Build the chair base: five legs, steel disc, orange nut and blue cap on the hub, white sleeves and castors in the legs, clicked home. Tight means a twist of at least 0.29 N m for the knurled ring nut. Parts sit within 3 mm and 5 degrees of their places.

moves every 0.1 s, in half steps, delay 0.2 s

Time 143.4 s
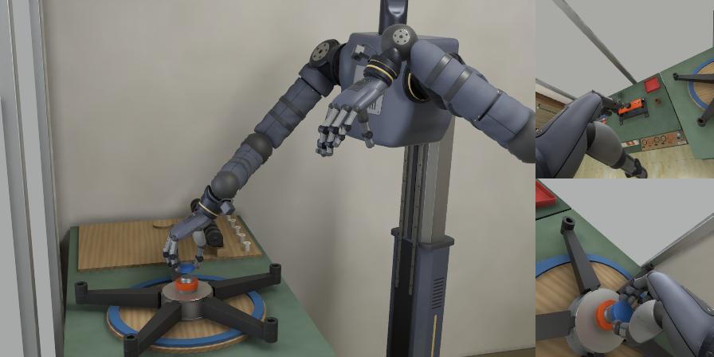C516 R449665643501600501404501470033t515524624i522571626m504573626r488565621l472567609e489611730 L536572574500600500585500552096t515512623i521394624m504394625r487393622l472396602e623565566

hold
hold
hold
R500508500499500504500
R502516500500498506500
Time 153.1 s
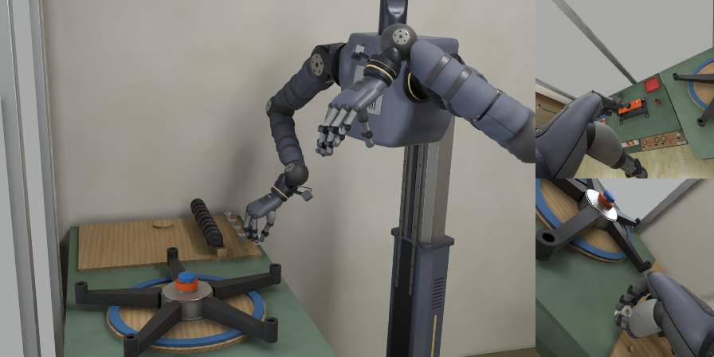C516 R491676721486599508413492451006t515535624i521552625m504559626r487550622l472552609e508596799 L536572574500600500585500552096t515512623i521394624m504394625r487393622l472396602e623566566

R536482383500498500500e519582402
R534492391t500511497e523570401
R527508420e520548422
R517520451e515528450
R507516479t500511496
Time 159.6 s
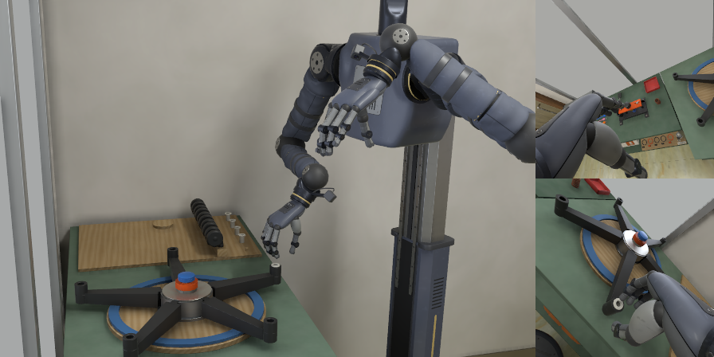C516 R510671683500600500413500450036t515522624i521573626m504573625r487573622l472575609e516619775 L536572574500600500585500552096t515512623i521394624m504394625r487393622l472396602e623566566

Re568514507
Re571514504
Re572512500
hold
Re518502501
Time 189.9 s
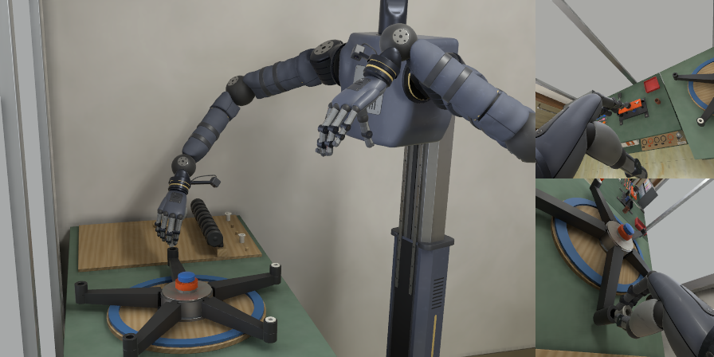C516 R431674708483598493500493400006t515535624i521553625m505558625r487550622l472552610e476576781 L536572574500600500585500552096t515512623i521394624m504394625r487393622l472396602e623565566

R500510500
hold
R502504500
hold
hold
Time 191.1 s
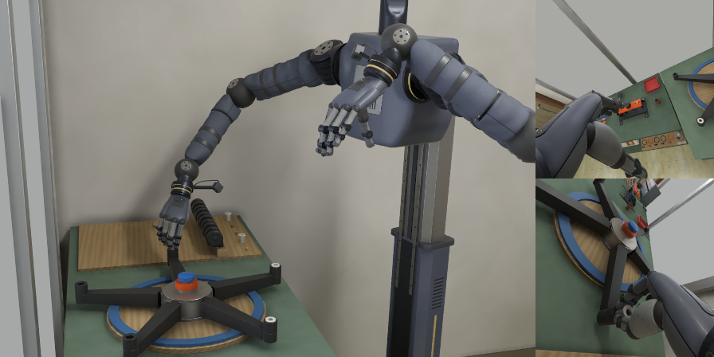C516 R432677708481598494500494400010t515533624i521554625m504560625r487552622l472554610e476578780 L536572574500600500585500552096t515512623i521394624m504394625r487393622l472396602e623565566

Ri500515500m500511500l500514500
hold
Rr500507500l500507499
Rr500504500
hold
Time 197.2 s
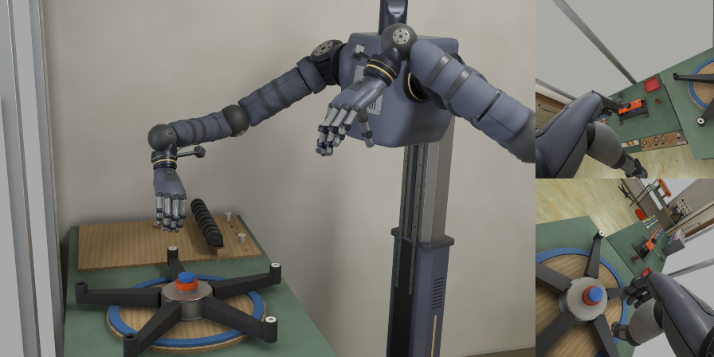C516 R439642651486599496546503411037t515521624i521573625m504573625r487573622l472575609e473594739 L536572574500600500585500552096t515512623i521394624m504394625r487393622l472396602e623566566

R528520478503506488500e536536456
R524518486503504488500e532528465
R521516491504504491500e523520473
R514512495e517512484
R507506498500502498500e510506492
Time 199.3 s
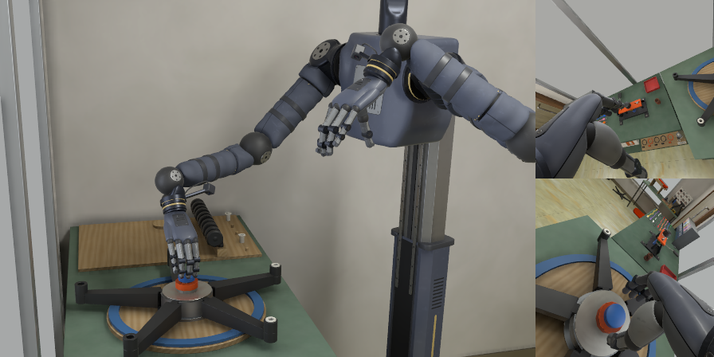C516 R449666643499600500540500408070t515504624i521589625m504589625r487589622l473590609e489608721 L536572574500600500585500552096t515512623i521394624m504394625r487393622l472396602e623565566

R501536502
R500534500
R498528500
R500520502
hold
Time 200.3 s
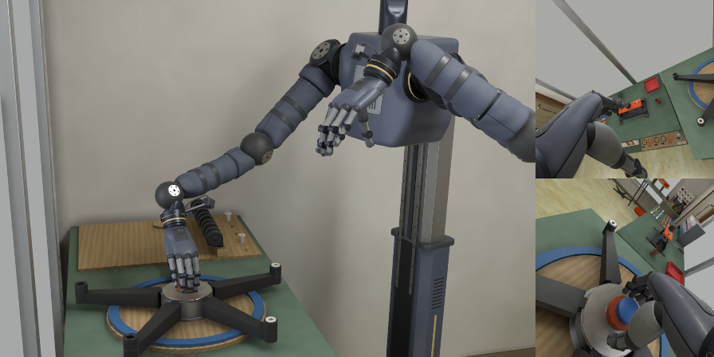C516 R449676643500600500540500408070t515504624i521589625m504589625r487589622l473590609e490608717 L536572574500600500585500552096t515512623i521394624m504394625r487393622l472396602e623565566

Rt500505500i500495500m500495500r500495500l499498500
Rt500505500i500495500m500495500r500495500l499501499
Rt500505500i500495500m500495500r500495500l499503498
Rt500504500i500495500m500495500r500495500l499503498
Rt500499500i500495500m500495500r500495500l499508498
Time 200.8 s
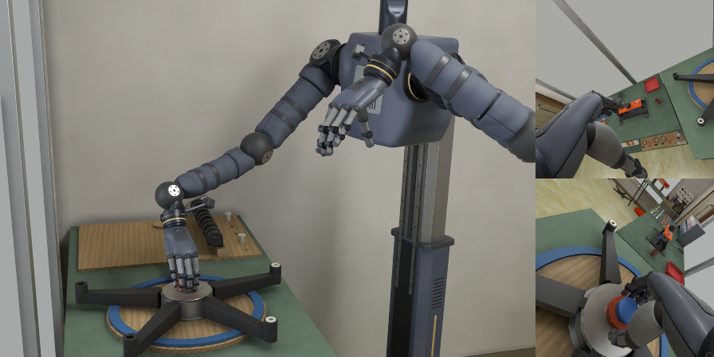C516 R449676643500600500540500408056t515511624i521582625m504582625r487583622l473582611e490608717 L536572574500600500585500552096t515512623i521394624m504394625r487393622l472396602e623565566

Rt500501500i500499500m500499500r500495500
Rt501523497i500490499m500495499l499506498
Rt504544487i499479495m500490497l500501500
R500500500500502500500t506556477i499471492m501484495l500497501
R500498498500514500500t505553477i499470491m501483495l500496501
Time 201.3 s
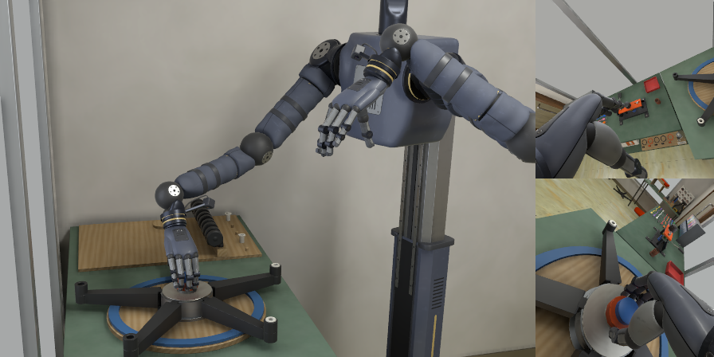C516 R449676643500600500540500408050t515514624i521579626m504580626r487576622l472589609e490608717 L536572574500600500585500552096t515512623i521394624m504394625r487393622l472396602e623565566

R501498496500530500500t505553476i499467490m501480494r500496500l500498501
R501500496500544502500m500479494
R500498494500556502500t510553476l501500500
R495498495500562502500t514554476i498469491r501491498
R491498496500564502500t520554475i498471491
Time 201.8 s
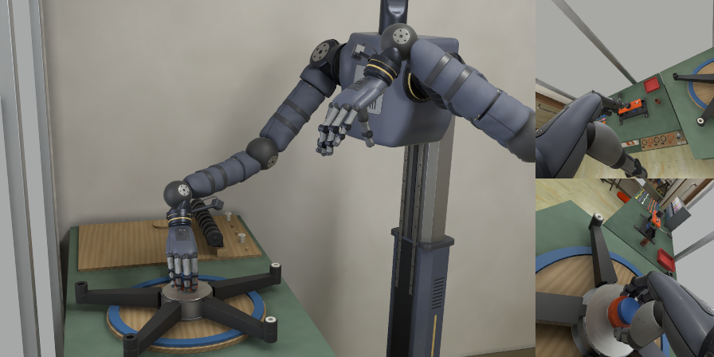C516 R450676644500600501517501401048t506516624i522577625m505580625r487575622l472587610e493613722 L536572574500600500585500552096t515512623i521394624m504394625r487393622l472396602e623565566

R488498497500566500500t524555475i497473492e524522527
R490498498500566500500t526555475l499500500e513514528
R490498499500566502500e513510520
R494500500500566502500t523556474i496472491r500491498e519510505
R496500499500564502500e520510495
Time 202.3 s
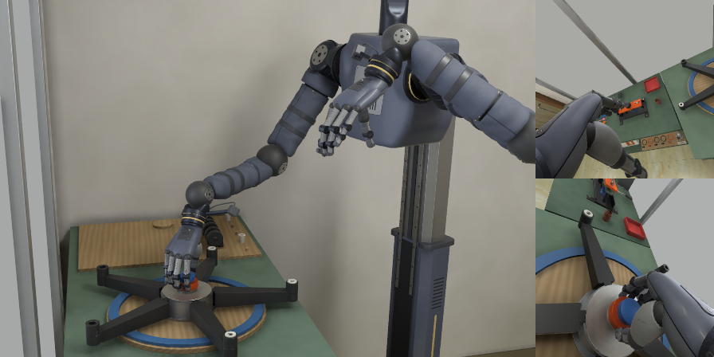C516 R450676642501600500463501407047t507516624i524575625m505580625r488574622l473586610e500619730 L536572574500600500585500552096t515512623i521394624m504394625r487393622l472396602e623566566

R499500498500564500500t516555473i496469490e525512482
R499500496500564500500i497468490r500497499e523510475
R499500496500564500500
R499500498500562502500
R500500498500562500500t510554474
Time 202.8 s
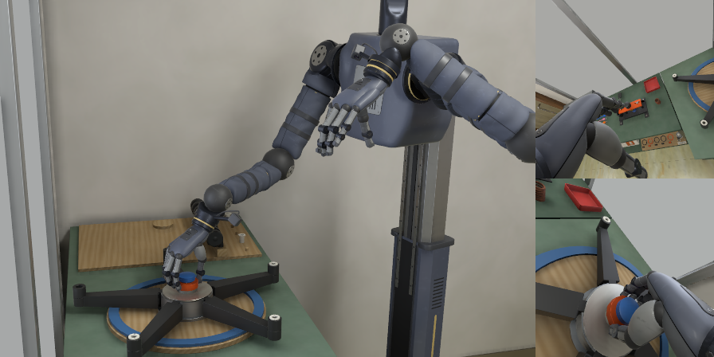C516 R449676642501600500419500442047t518516624i522578625m503579625r487571621l472586610e505622729 L536572574500600500585500552096t515512623i521394624m504394625r487393622l472396602e623566566

R499500498500564500500e520494447
R499500498502564500500e497484454
R498500500502564500500e478476457
R499500498500560500500t510554475r501495499e472470458
R498500500500548500500e474472464
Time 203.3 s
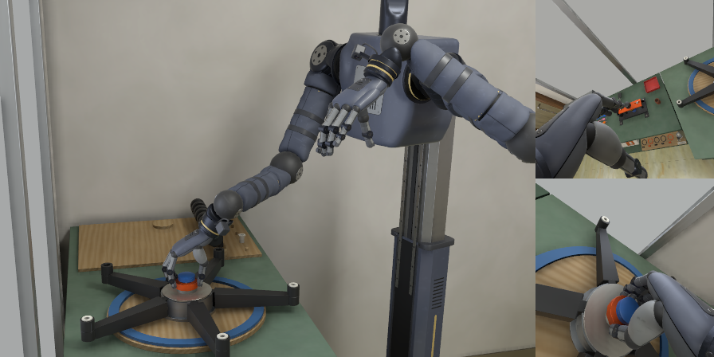C516 R448676642500600500400500494047t518516624i522578625m503579625r487571621l472586610e511622717 L536572574500600500585500552096t515512623i521394624m504394625r487393622l472396602e623566566

R500500500500534500500t508554475r501497499e480478474
R500498500500518500500r501499500
Rr501497499
Rr501493498
hold
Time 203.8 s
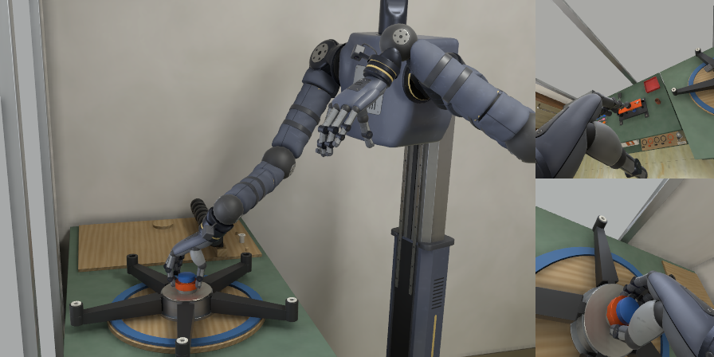C516 R448676641500600499403500523047t516517624i522578626m503580625r487572622l472586610e505616710 L536572574500600500585500552096t515512623i521394624m504394625r487393622l472396602e623565566

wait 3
R501498502
hold
hold
Rt505530493i498483497m501489498r501497500
Rt499500500i500499500m500499500r500500501
Rt500499500i500502500m500501500r500502500l500502500
R501498502t500498500i500503500m499503500r500503499l500503499
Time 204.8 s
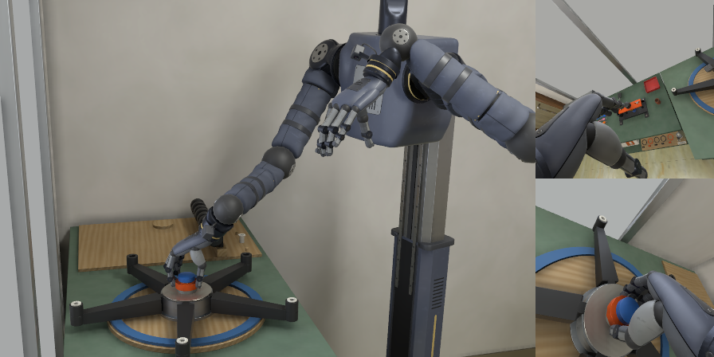C516 R448676642500600499403500523048t516516624i522578626m504580626r487571621l472586610e505616710 L536572574500600500585500552096t515512623i521394624m504394625r487393622l472396602e623565566

Rt501498500i500503500m500504500r500504499l500504499
Rt500492499i499507500m500507500r500510500l500508497
Rt500488499i499512500m500511500r500514500l499512495
Rt499492500i499508500m500506500l500508497
Rt500498500i499501499m500500499l500504498
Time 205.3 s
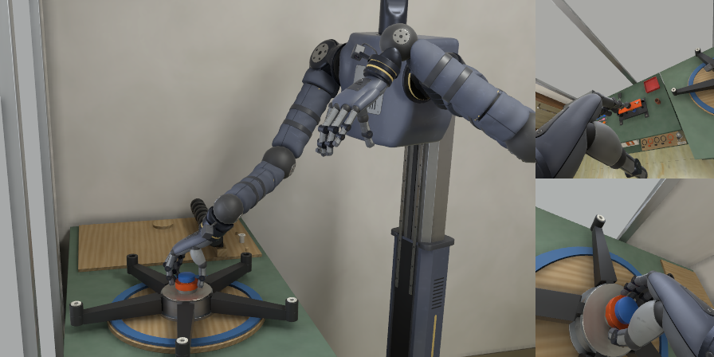C516 R448676642500600499403500525062t516508624i522585626m504587626r487580621l472592608e505616710 L536572574500600500585500552096t515512623i521394624m504394625r487393622l472396602e623565566

Rt500502500l500501500
Rl500497501
Rl500496502
R500486500l500495502e489496503
R500464500e477492511
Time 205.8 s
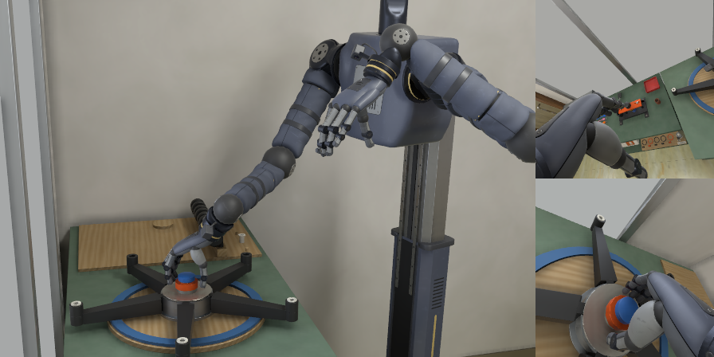C516 R448676642500600499403500525069t515505624i521588625m504589625r487588621l472595607e505616710 L536572574500600500585500552096t515512623i521394624m504394625r487393622l472396602e623565566

R489452518497500497500e473498532
R472458546488500491500
R455470579479500486500
R444476605473498485500
R439480619473498483500
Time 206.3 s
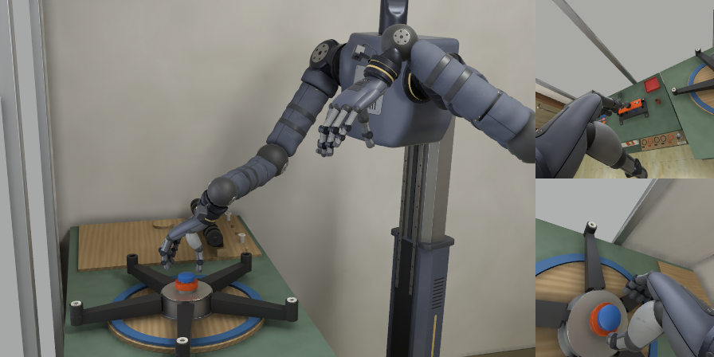C516 R444667648504600494403506524069t515505624i521588625m504589625r487588621l472591608e500616717 L536572574500600500585500552096t515512623i521394624m504394625r487393622l472396602e623565566

R440480623475498483500
R446480622477496486500
R452482624481494487500
R458484625485492488500
R465486627488490491500
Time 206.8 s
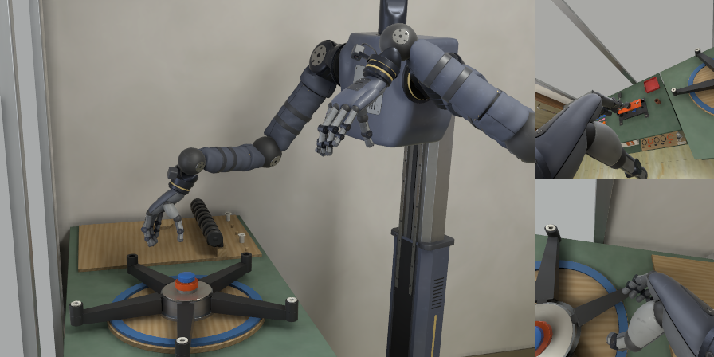C516 R430662676518595473405523519069t515505624i521588625m504589625r487588621l472591608e497617747 L536572574500600500585500552096t515512623i521394624m504394625r487393622l472396602e623565566

R473488629493486494500
R481490629499482498500
R494492629504478501500
R507494628507474504500
R524496624512470511500
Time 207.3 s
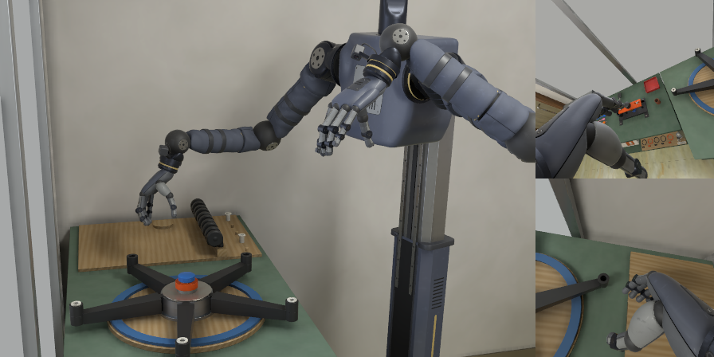C516 R421657714529590469405531504069t515505624i521588625m504589625r487588621l472591608e497610772 L536572574500600500585500552096t515512623i521394624m504394625r487393622l472396602e623565566

R542502618516466517500
R564510605517466521500e574458591
R579514586517466523500e602484569
R595520574518470525500e621498552
R610526563518474527500e635490545
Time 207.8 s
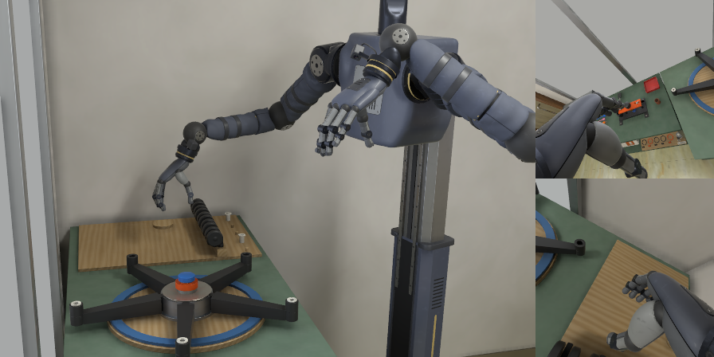C516 R431658746521597488404519478069t515505624i521588625m504589625r487588621l472591608e509598798 L536572574500600500585500552096t515512623i521394624m504394625r487393622l472396602e623565566

R622532550516476527500e641482536
R627538537512478526500e646484517
R626546526511482523500
R619556518510486519500
R599562509507490514500
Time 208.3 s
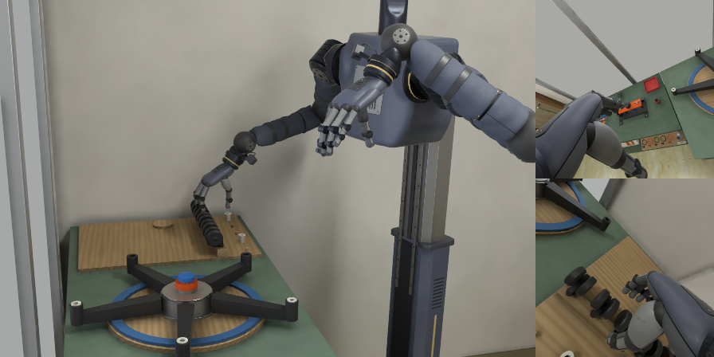C516 R460666762496600504410499457069t515505624i521588625m504589625r487588621l472591608e545595809 L536572574500600500585500552096t515512623i521394624m504394625r487393622l472396602e623565566

R565560504504494509500
R533546500
R510524501500498500500
R500508500
hold
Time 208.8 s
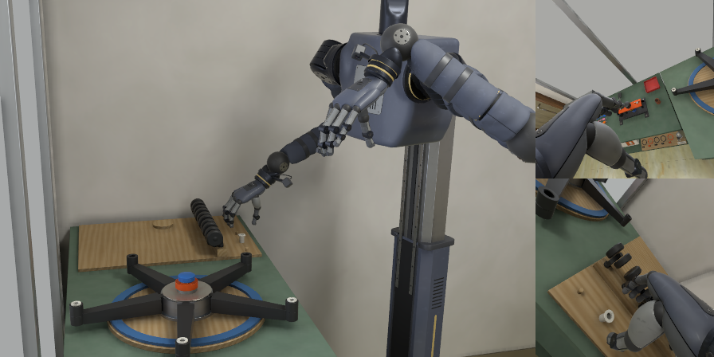C516 R478679764486599508413491451069t515505624i521588625m504589625r487588621l472591608e568596804 L536572574500600500585500552096t515512623i521394624m504394625r487393622l472396602e623565566

hold
hold
hold
hold
hold
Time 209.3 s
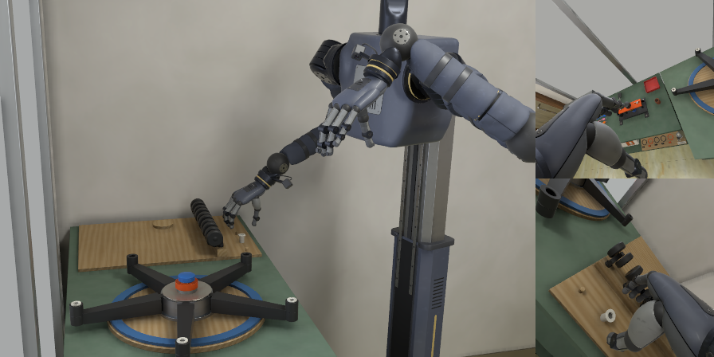C516 R478680764486599508414492450069t515505624i521588625m504589625r487588621l472591608e568596804 L536572574500600500585500552096t515512623i521394624m504394625r487393622l472396602e623565566

R500510500t500508500i500491500m500493500r500493500l500491501
R500520500t500514500i500486500m500488500r500487500l500486501
R500522498t500513500i500487500m500488500r500488500l500487500
R500522500t500511500i500495500m500489500l500496500
R500522500t500502500i500496500m500495500r500495500l500496500
R500522500t500502500i500497500m500496500
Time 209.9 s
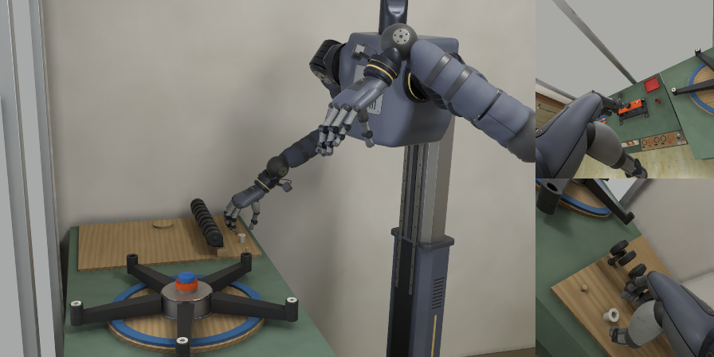C516 R478683764486599508414492450046t515516624i521576625m504578625r487577621l472578609e567597803 L536572574500600500585500552096t515512623i521394624m504394625r487393622l472396602e623565566

R500520500500502500500t500499500i500501500m501500500
R500518502t501513498i500495499m501496499
R500516500t500502500i500499500m500499500
R500514500t500512498i500493500m500497500
Rt499496501i500501501m500501501
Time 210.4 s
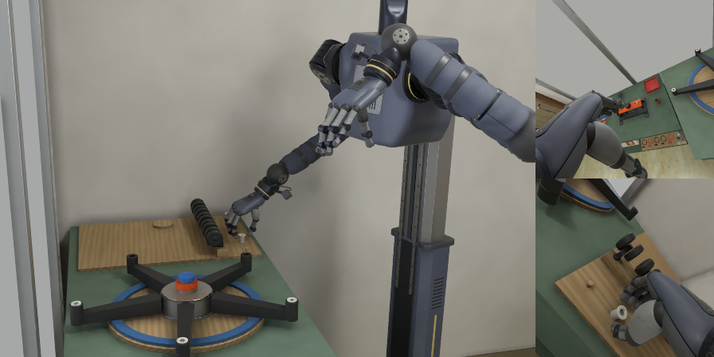C516 R478689764486599508413492451035t516522624i521573625m504572625r487572621l472574609e566600801 L536572574500600500585500552096t515512623i521394624m504394625r487393622l472396602e623565566

hold
hold
hold
Rt500504500i500495500m500496500r500497500l500496500
Rm500495500r500496500l500495500
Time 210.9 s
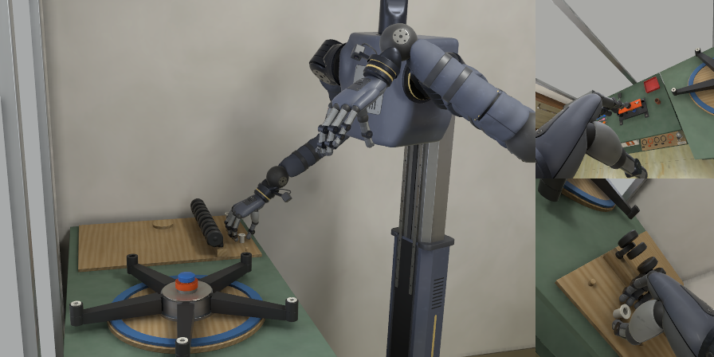C516 R478691764486599508413492451033t515523624i521571625m504571625r487572621l472574609e566601800 L536572574500600500585500552096t515512623i521394624m504394625r487393622l472396602e623565566

Rt500504500i500494500m500495500r500496500l500495500
Rt500504500i500494500m500495500r500496500l500494500
Ri500494500m500495500r500496500l501494500
Rt500504500i500494500m500495500r500496500l501494500
Rt500503500i500494500m500495500r500496500l500494500
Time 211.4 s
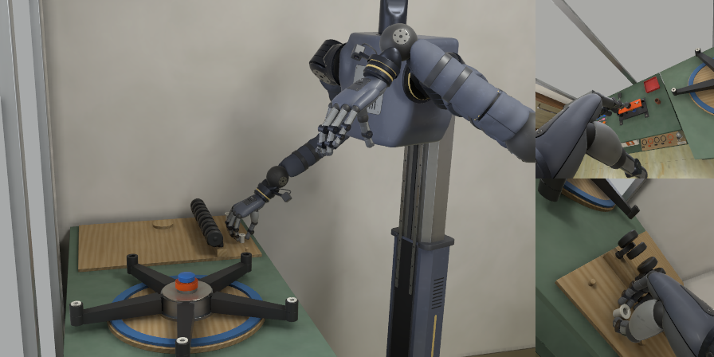C516 R478691764486599508413492451020t515529624i521563626m504564625r487567621l472566610e566601800 L536572574500600500585500552096t515512623i521394624m504394625r487393622l472396602e623565566

Rt500504500i500494500m500495500r500496500l500494500
Rt500504500i500494500m500494500r500496500l500494500
Rt500499500i500499499m500494500r500496500l500494500
Rt500505499i500496498m500499499r500490500l500495500
Rt501511497i499494498m500499498
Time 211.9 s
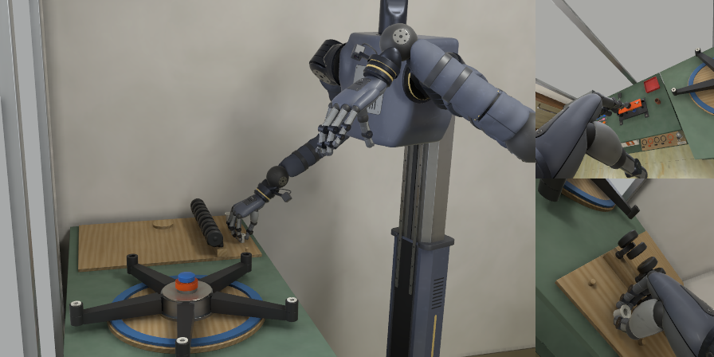C516 R478691764486599508413492451011t515531625i521557626m504558626r487561621l472558610e566601800 L536572574500600500585500552096t515512623i521394624m504394625r487393622l472396602e623565566

R500498500t501513496i499494498
R501478496t501511497m500498499
R502456486500498500500i500492497m500496498r500498500l500499500
R505450450500494500500
R506452413500490500500t501510497
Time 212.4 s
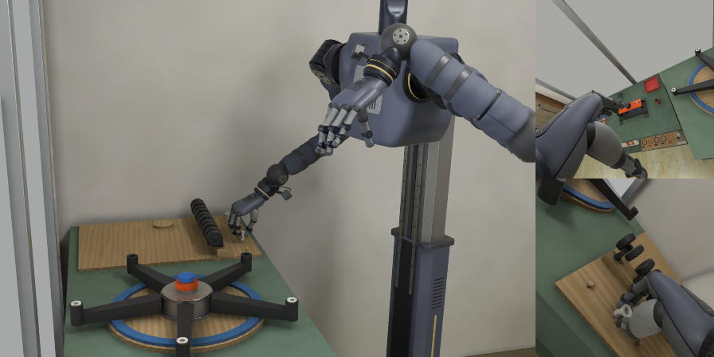C516 R478688763486599508413492451009t515533624i521556626m504558626r487551621l472553610e566601800 L536572574500600500585500552096t515512623i521394624m504394625r487393622l472396602e623565566

R508454388500482500500
R508458378500472500500t501511497
R508462378500462500500m500496499
R508466380500454500500t501511497i499493498
R508472388498450500500t501513496i498492497m501495498
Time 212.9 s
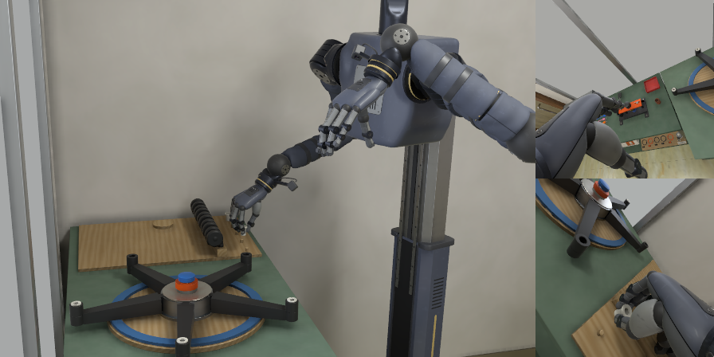C516 R481676740485599506421492439007t515534624i522555625m504558625r487550621l472552610e568605796 L536572574500600500585500552096t515512623i521394624m504394625r487393622l472396602e623565566

R508478397498446500500m501494497
R508488405499444498500i499491497
R507498417499448498500
R505510441498460500500e415502493
R503520464498472500500e445504488
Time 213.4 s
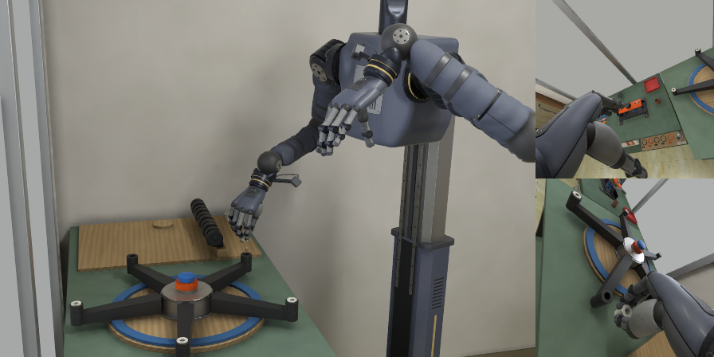C516 R483669710484599499458492410007t515534624i521555625m504558625r487550621l472552610e542608798 L536572574500600500585500552096t515512623i521394624m504394625r487393622l472396602e623565566

R503516482498484500500
hold
hold
hold
R500508498502500500500
